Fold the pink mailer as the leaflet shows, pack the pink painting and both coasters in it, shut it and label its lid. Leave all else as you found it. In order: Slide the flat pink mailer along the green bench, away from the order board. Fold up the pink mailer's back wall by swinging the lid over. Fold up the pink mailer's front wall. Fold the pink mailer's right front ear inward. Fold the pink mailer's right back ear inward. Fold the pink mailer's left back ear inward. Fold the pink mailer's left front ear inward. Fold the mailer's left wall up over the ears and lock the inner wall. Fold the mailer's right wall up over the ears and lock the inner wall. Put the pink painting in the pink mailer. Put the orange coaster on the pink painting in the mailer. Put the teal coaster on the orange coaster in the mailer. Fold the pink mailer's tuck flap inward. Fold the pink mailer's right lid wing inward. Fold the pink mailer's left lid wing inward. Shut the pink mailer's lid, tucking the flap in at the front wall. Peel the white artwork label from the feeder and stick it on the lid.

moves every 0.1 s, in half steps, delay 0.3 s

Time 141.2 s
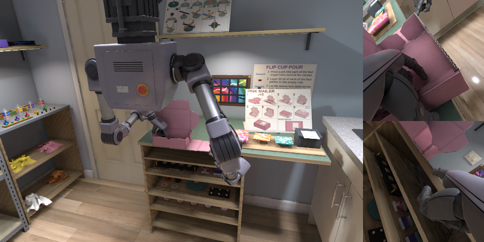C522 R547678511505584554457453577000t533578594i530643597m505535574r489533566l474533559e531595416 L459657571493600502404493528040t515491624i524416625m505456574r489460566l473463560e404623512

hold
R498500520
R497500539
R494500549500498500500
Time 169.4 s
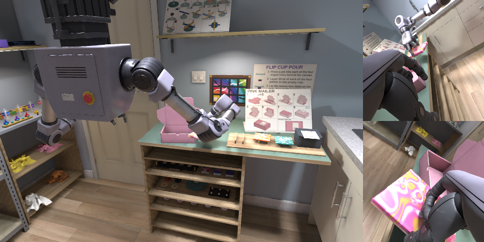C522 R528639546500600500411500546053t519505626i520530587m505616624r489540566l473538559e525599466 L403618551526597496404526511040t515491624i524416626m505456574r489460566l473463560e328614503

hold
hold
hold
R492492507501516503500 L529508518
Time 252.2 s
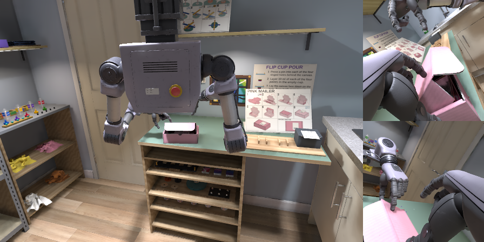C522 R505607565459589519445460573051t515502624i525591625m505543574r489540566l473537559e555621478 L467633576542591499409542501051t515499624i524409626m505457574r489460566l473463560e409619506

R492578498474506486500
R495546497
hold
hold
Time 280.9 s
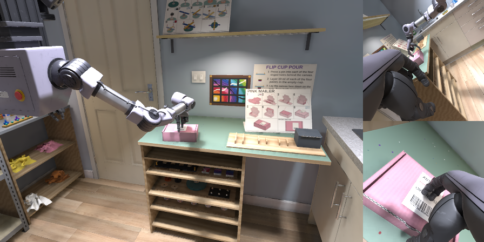C522 R491640572499599486511514598084t515501624i526602624m505598624r489540566l473538559e459591483 L311614563534594497406534508017t515476624i522432625m505456574r489460566l473462560e214581517

R496512486500498500500i499492501m500493502
R496512486m500491502
R497510489499500502500m500490501
Rm500491501
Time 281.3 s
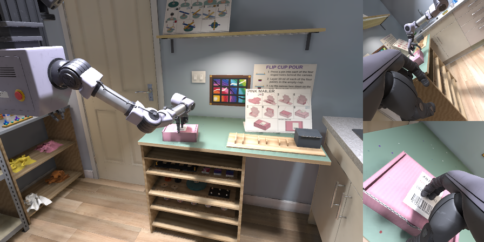C522 R491640571499599490511510599081t515501624i525594625m505600625r489540566l473538559e460591479 L311614563534594497406534508017t515476624i522432625m505456574r489460566l473462560e214581517

Rm500492501
R497510496m500494501
Rt500501500i500499500
R497500496499500502500t500504500i500496500m500496500
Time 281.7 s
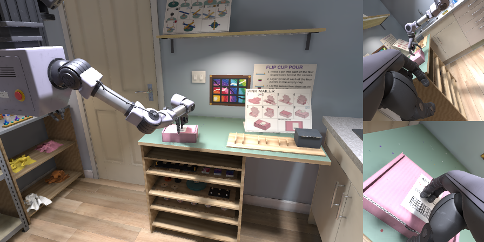C522 R490641570499600491511509599075t515501624i525592625m505592625r489540566l473538559e460591477 L311614563534594497406534508017t515476624i522432625m505456574r489460566l473462560e214581517

R498484499504500500500t500505500i499495500m500495500
R501478514514500499500t500505500i499495500m500495499
R506488535524500497500t500501500i500499500m500499499
R504508534522500498500t500508500i500496500m500496499r500500499
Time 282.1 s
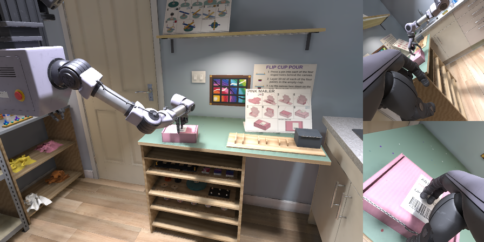C522 R490640570499600492511508599070t515504624i524589625m505588626r489540566l473538559e460591477 L311614563534594497406534508017t515476624i522432625m505456574r489460566l473462560e214581517

R501518519512500500500t500502500i500498500m500499500r500501500
R502522505t500504500i500497500m500498500
R502522501t500499500i500500501m500501501r500500501
R500518500i500501500
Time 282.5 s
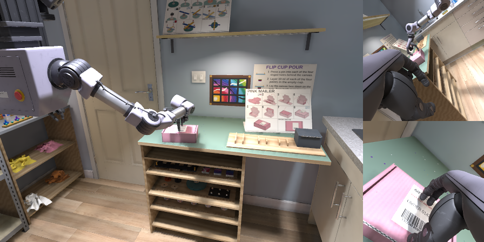C522 R491639576501600506511494599059t515510624i524585625m505584625r489540566l473538559e459592476 L311614563534594497406534508017t515476624i522432625m505456574r489460566l473462560e214581517

Ri500501500
hold
Rr500500499
hold
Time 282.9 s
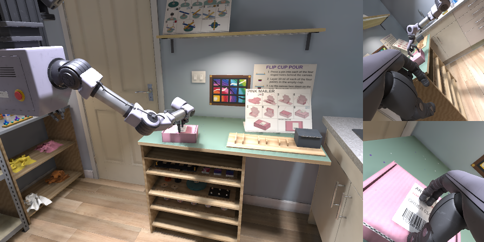C522 R492642577500600506511494599060t515509624i524584626m505584626r489540567l473538559e458593477 L311614563534594497406534508017t515476624i522432625m505456574r489460566l473462560e214581517

hold
R500486496t499498501i500502500m500502500
R503460490t499494501i500505500m500507500
R518440476503500499500t500491500i501508500m500509500
R535436457t500490500i501510500m500510500
R544438444t501490500i501510500m500510500
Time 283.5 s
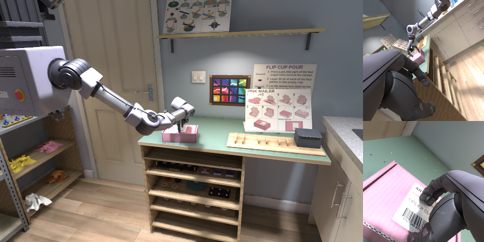C522 R491641577500600506511494599061t515509624i524585626m505585626r489540566l473538559e458593477 L311614563534594497406534508017t515476624i522432625m505456574r489460566l473462560e214581517

R547436439t500490499i501510500m500510500
R547436439t500492498i501508499m500510500
R545440443
R529462463i500502499
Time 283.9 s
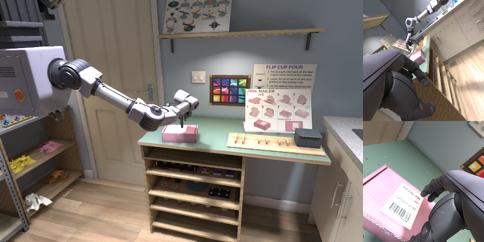C522 R498628568501600507511493599086t515496625i525597626m505597626r489540566l473538559e466583468 L311614563534594497406534508017t515476624i522432625m505456574r489460566l473462560e214581517

hold
hold
R500502500
hold
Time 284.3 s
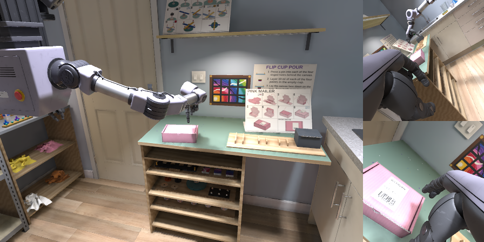C522 R506616557501600507511493599096t515489623i526605625m505606626r489540566l473538559e472568458 L311614563534594497407535508017t515476624i522432625m505456574r489460566l473462560e214581517

hold
hold
hold
hold
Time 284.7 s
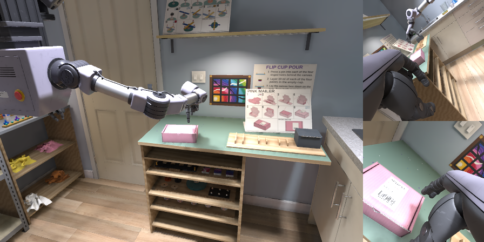C522 R506616557501600507511493599096t515488623i525601626m505607626r489540566l473538559e472567458 L311614563534594497406534508017t515476624i522432625m505456574r489460566l473462560e214581517

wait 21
R474528502
R448556504497502501500
R435572503497504501500
R439568503497506501500
R445564504497504501500
R454560505497502501500
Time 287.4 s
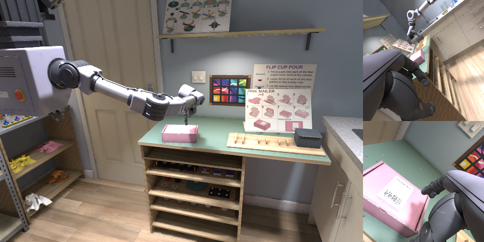C522 R501622557501600506512494599096t515488623i525601626m505607626r489540566l473538559e471570457 L311614563534594497406534508017t515476624i522432625m505456574r489460566l473462560e214581517

R471552503
R488540500
R500528500
R500520500
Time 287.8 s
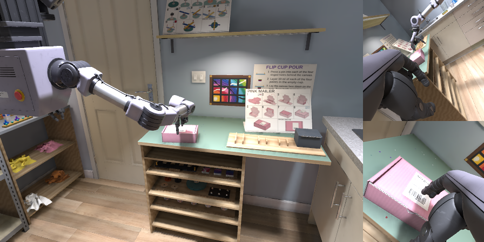C522 R489636558500600504515496599096t515488623i525601626m505607626r489540566l473538559e466579456 L311614563534594497406534508017t515476624i522432625m505456574r489460566l473462560e214581517

R500512500
hold
Rm500501500
hold
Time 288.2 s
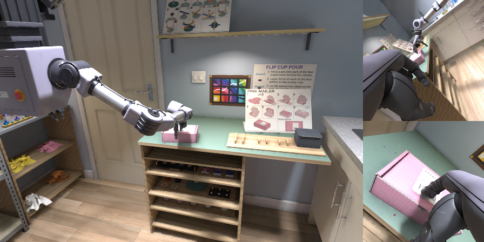C522 R488642559500600504515496599096t515488623i525601626m505606626r489540566l473538559e463584457 L311614563534594497406534508017t515476624i522432625m505456574r489460566l473462560e214581517

hold
R501484498m500501500
R504462497
R515440497
R525432496
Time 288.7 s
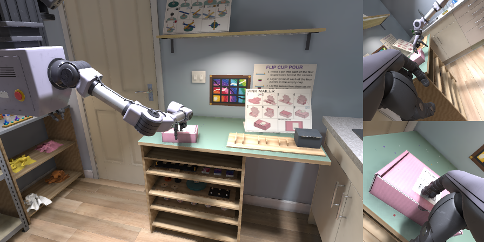C522 R488643559501600505515495599096t515488623i525601626m505606625r489540566l473538559e463584457 L311614563534594497406534508017t515476624i522432625m505456574r489460566l473462560e214581517

R534426496
R540424494
R542424493
R540428494
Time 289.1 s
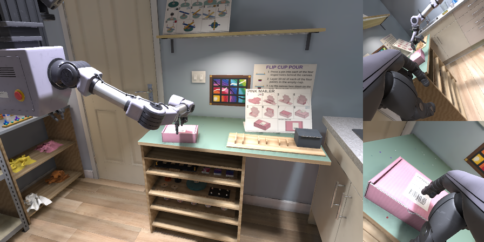C522 R491632558501600504515496599096t515488623i525601626m505607625r489540566l473538559e468576456 L311614563534594497406534508017t515476624i522432625m505456574r489460566l473462560e214581517

R524456497
hold
hold
hold
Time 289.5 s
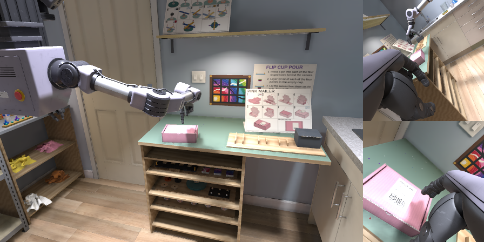C522 R499616557500600504515496599096t515488623i525601626m505607625r489540566l473538559e473563455 L311614563534594497406535508017t515476624i522432625m505456574r489460566l473462560e214581517

hold
hold
hold
hold
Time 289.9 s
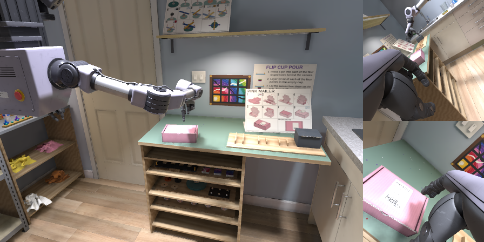C522 R500614556500600504515496599096t515488623i525601626m505607625r489540566l473538559e474562455 L311614563534594497406534508017t515476624i522432625m505456574r489460566l473462560e214581517

hold
hold
hold
hold
